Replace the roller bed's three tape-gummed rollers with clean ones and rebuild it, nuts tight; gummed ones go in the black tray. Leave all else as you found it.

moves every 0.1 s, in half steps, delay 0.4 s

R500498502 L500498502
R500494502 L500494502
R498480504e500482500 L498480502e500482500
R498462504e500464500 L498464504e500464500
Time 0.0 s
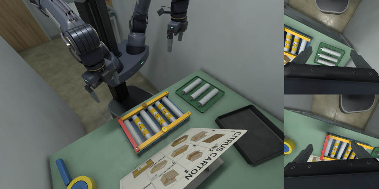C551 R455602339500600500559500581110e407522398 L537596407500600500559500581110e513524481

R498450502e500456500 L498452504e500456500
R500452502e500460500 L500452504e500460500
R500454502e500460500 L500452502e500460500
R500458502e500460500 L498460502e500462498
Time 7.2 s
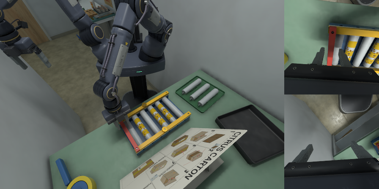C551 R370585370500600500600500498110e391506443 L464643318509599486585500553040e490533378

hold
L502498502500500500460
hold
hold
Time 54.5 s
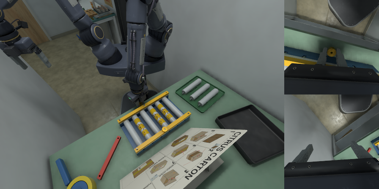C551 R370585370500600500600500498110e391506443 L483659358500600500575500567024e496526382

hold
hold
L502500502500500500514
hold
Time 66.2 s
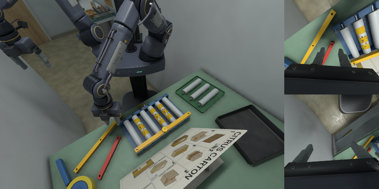C551 R370585370500600500600500498110e391506443 L456635319500599486600500500039e495531378

L545534521494472496500
L522536511498486496500
L506526504500496498500
L502512502
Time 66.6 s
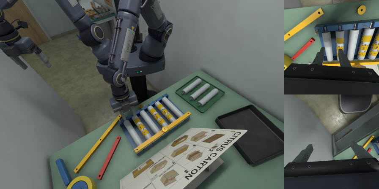C551 R370585370500600500600500498110e391506443 L475637327509597479591500542039e494523387

hold
hold
hold
L500520502
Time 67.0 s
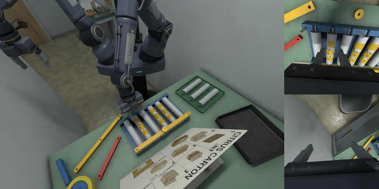C551 R370585370500600500600500498110e391506443 L480644329514597478584500553039e490525386

L498540504
L500544502
L500540502
L502532502
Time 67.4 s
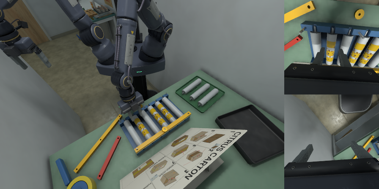C551 R370585370500600500600500498110e391506443 L480645329514597478585500553039e490525386

L502524502
L502512502
hold
hold
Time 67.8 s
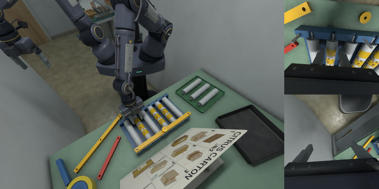C551 R370585370500600500600500498110e391506443 L480655330514597478585500553039e486531382

hold
L502498502498500500461
hold
hold
hold
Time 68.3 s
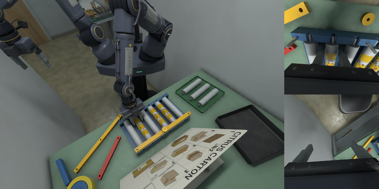C551 R370585370500600500600500498110e391506443 L480657330514597478585500553039e484534381

hold
hold
hold
hold
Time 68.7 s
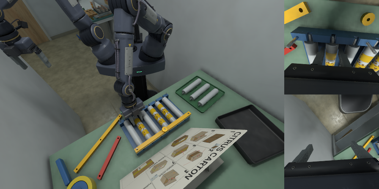C551 R370585370500600500600500498110e391506443 L480657330514596478585500553036e484533381

L502496502502500502500
L502490502506500504500
L502486502510500508500
L502484502510500508500
L500484502510500508500
L500484502510500508500
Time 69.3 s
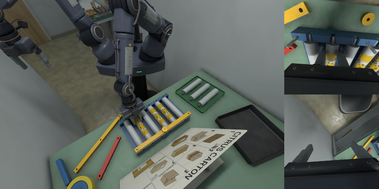C551 R370585370500600500600500498110e391506443 L480657330514596478585500553031e484533381

L502488502508500506500
L502492504
L498496506502500502500
L496496510
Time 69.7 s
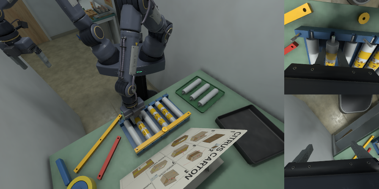C551 R370585370500600500600500498110e391506443 L480654330509598485585500553031e493531378

L494496514
L492496516
L492494516
L492492514
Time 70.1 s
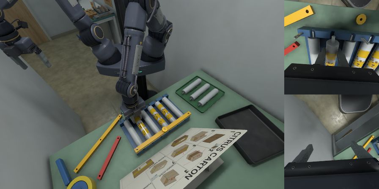C551 R370585370500600500600500498110e391506443 L480652330506599489585501553031e497530377

L494482512
L498464508498500498500
L500446504496500496500
L500436504496500496500
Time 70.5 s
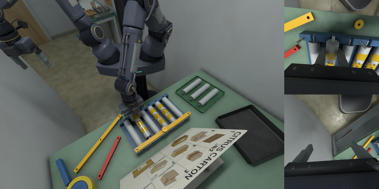C551 R370585370500600500600500498110e391506443 L478652333506599490585501553031e496529379

L504432506496500498500
L512434506
L530446507498502498500
L556464512
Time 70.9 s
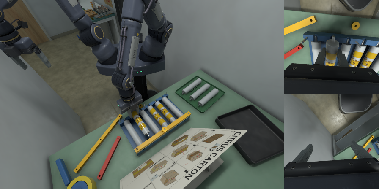C551 R370585370500600500600500498110e392506443 L477645335507599488585500553031e496525384

L577476516498502498500
L587484517498504500500
L591488517498504500500
L597492519500504498500
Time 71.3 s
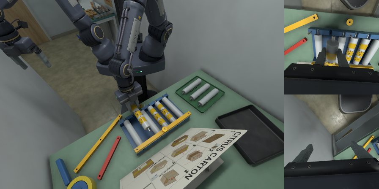C551 R370585370500600500600500498110e391506443 L480631336508599486585501553031e501517392

L599494521500504498500
L603496521498504498500
L605498519498506498500
L607498517498506498500
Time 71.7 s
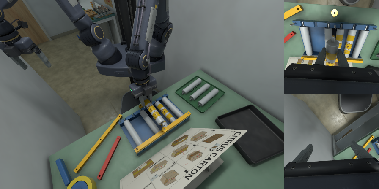C551 R370585370500600500600500498110e391506443 L497628339508599485586501550031e513512397

L604498513498504498500
L606498509498504498500
L608498507498504498500
L608498501496504498500
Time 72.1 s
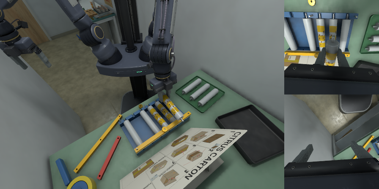C551 R370585370500600500600500498110e391506443 L520627343508598484588501547031e526509401

L606498497498506498500
L606498493498506498500
L606498489498504498500
L606498483496504498500
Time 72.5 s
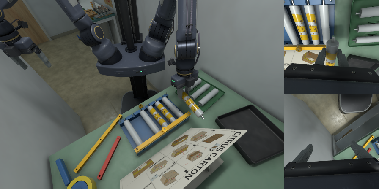C551 R370585370500600500600500498110e391506443 L540627345508598482590500544031e539509406

L603498479496506498500
L601498477
L603498473498504498500
L597500469498506498500
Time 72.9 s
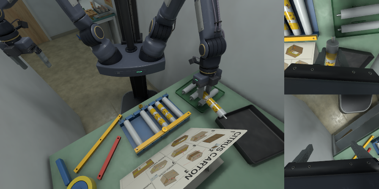C551 R371585370500600500600500498110e391506443 L563627344508598481591500540031e548512406

L595502469496506498500
L595506469
L589514471498504498500
L583520473498504498500
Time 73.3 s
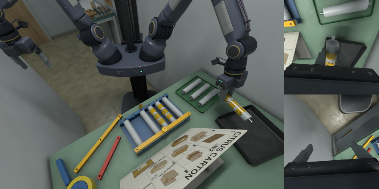C551 R371585370500600500600500498110e391506443 L589627338508597479593500537031e558518403

L573528476496502498500
L565538478496502498500
L554550484498502498500
L538556489498502500500
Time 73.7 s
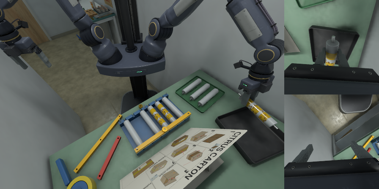C551 R371585370500600500600500498110e391506443 L607629331508597477594500534031e567528396

L524554493
L512544498
L502528498
hold
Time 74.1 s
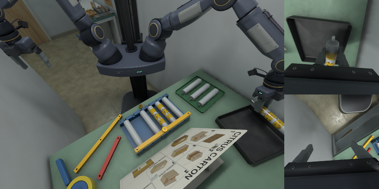C551 R371585370500600500600500498110e392506443 L623636326508597476595500532031e575541391

L498500502
hold
hold
hold
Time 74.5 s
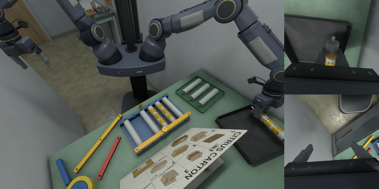C551 R371585370500600500600500498110e391506443 L628648324507597475595501531031e579550388

L498496502
L496496502
hold
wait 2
L492508494498502498500
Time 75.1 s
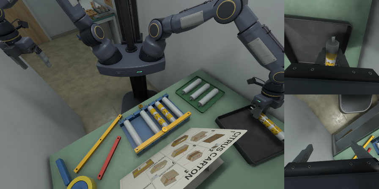C551 R371585370500600500600500498110e391506443 L628649325507597475595501531031e579550388

L488522490
L490532494
L498534498
L498530502
L498524502
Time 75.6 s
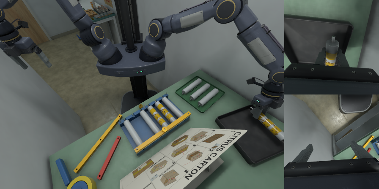C551 R371585370500600500600500498110e391506443 L627650324508596475595500530031e579550388

L500516502
L500512502
L498506502
hold
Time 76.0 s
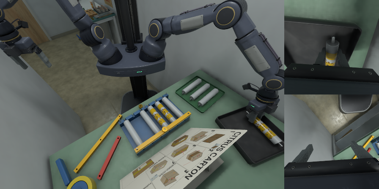C551 R371585370500600500600500498110e391506443 L626657323508596475595500530031e580554386

hold
L500498502500500500513
hold
hold
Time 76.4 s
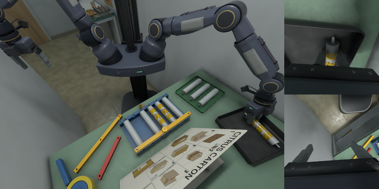C551 R371585370500600500600500498110e391506443 L626661323508596475595500530031e580557385

hold
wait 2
L498486500
L498468500
L498452502
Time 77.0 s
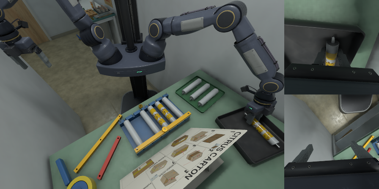C551 R371585370500600500600500498110e392506443 L626661323508596475595500530035e580557385

L498442504
L490442512502506500500
L481446527506512502500
L469454541508520502500
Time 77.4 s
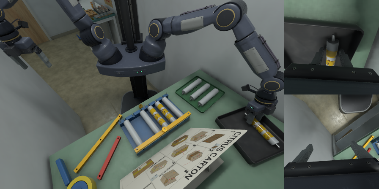C551 R371585370500600500600500498110e391506443 L626658323508596475595500530044e580555386

L460464555510526502500
L454472565512530502500
L452480570512532502500
L450486570512534502500
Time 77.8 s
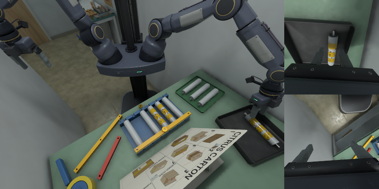C551 R371585370500600500600500498110e392506443 L624646326506597476597500526044e578546389

L450490572514534500500
L450492574514534500500
L450494572514534500500
L452496572514534498500
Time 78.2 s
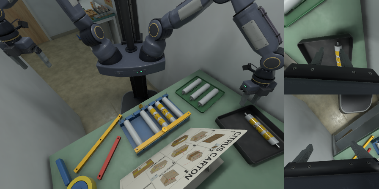C551 R371585370500600500600500498110e391506443 L614639339501599483600499504044e575534397

L452498572514532496500
L452500574512534496500
L452502572512534496500
L454502571512532494500
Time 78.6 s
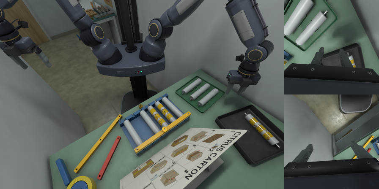C551 R371585370500600500600500498110e391506443 L603638354499600493597500478044e571526405

L454504571512534494500
L454506571512534494500
L456510569512532492500
L456516569510532492500
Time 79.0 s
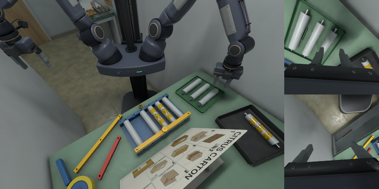C551 R371585370500600500600500498110e391506443 L593638370502600503589500454044e566519411

L460524563508530492500
L470530549506524494500
L479532531504514496500
L489526516502506498500
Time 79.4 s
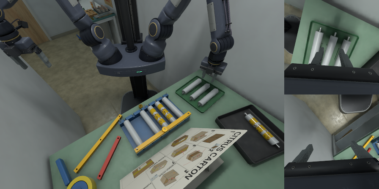C551 R371585370500600500600500498110e391506443 L583640385509599510574500433044e561514415

L496512506502502500500
hold
L500498502500500500500
hold
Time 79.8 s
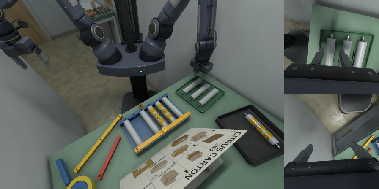C551 R371585370500600500600500498110e391506443 L576646395516598512560500420044e559515412

hold
hold
hold
L504500502
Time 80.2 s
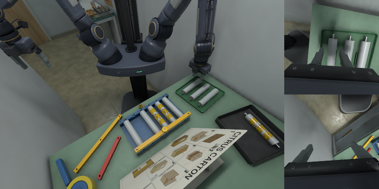C551 R371585370500600500600500498110e391506443 L576648396516598512560500420044e559515410

hold
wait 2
L500520498
L500540496e515530452
L500546496e512534446
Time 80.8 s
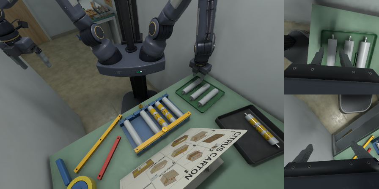C551 R371585370500600500600500498110e391506443 L576648396516598512560500420044e560516410

L500540498
L500532500
L500524502
L500512502
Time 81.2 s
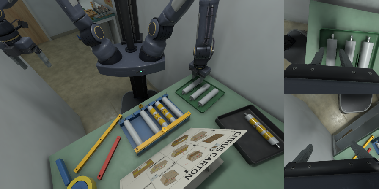C551 R371585370500600500600500498110e391506443 L576654395516598513560500420044e561519405

hold
hold
L500498502500500500460
L500500502500500500460
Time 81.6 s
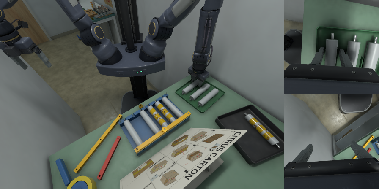C551 R371585370500600500600500498110e391506443 L576661395516598513560500420044e562525395

L500500502500500500460
L500498502500500500463
hold
hold
L498496502
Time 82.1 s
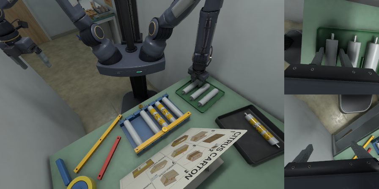C551 R371585370500600500600500498110e391506443 L576661395516598513560500420037e561525394

L500478502
L500458502
L498448502
L496444500500498500500
L492440496500496500500
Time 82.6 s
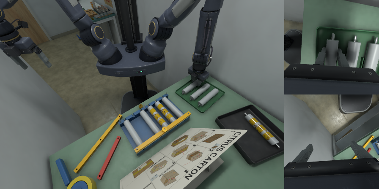C551 R371585370500600500600500498110e391506443 L576660395516598513560500420031e561525394

L484440492500492500500
L472444485500488498500
L459448477500482498500
L447456472502478500500
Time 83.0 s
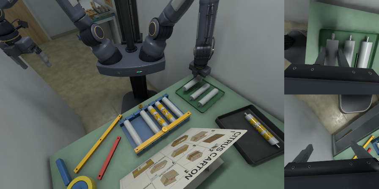C551 R371585370500600500600500498110e391506443 L576652395517598513560500420031e561517408

L439464466502474500500
L433470462500470500500
L427476460502468500500
L423480456502468500500
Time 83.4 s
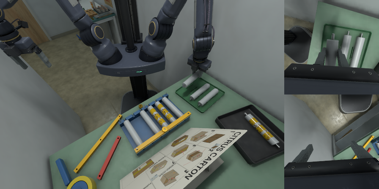C551 R371585370500600500600500498110e391506443 L571639392517598514566499425031e555511419

L419484455502466500500
L414488453502464500500
L414492453502464500500
L416496453500464500500
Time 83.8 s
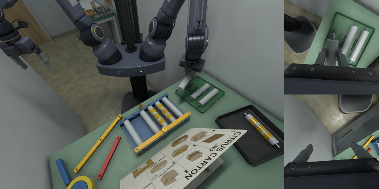C551 R371585370500600500600500498110e391506443 L555631383514597519582500443031e552510417

L412496451500462500500
L414498453502462500500
L414500451502462500500
L414500451502464500500
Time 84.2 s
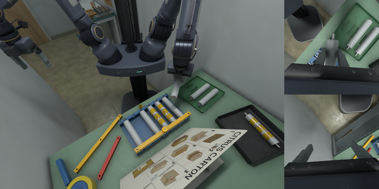C551 R371585370500600500600500498110e391506443 L539628374510597524593500463031e548512407

L416500453502464502500
L416502453500464502500
L419502455500466502500
L418504453502466502500
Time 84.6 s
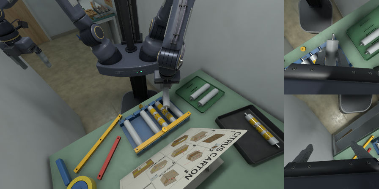C551 R371585370500600500600500498110e391506443 L518628361502596527600499495031e541516394

L418506453502466502500
L425510456500468500500
L429514460500468500500
L443524468500474502500
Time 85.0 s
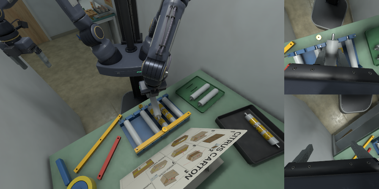C551 R370585370500600500600500498110e391506443 L499628350494596529598499522031e532520384

L457534473500482502500
L478546485502490502500
L496552496502496504500
L504546500502498504500
